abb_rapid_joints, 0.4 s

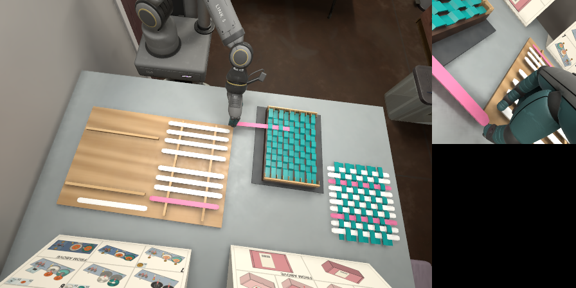R joints -74 20 -24 109 -39 36 84, 395 316 44, 1 0 -100, 100 -3 1, 13, tips 13 22 104, 12 57 106, 5 37 62. Torso joints 476. Base. Camera 717 257 690, -33 1 -94, -10 99 5
MoveAbsJ [-74.5,19.9,-24.2,109.3,-39.0,35.9,83.7], vmax, fine, tool0;
g_MoveTo 13.0;
Set_thumb [12.5,21.6,104.2];
Set_index [12.2,57.4,105.9];
Set_middle [5.4,37.0,61.9];
Set_torso [476.3];
Set_base [0.0,0.0,0.0];

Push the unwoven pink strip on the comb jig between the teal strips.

MoveAbsJ [-74.4,24.0,-23.4,106.3,-37.5,36.7,85.3], vmax, fine, tool0;
g_MoveTo 13.1;
Set_thumb [12.5,21.6,104.1];
Set_index [12.1,57.6,105.8];
Set_middle [5.2,36.8,61.2];
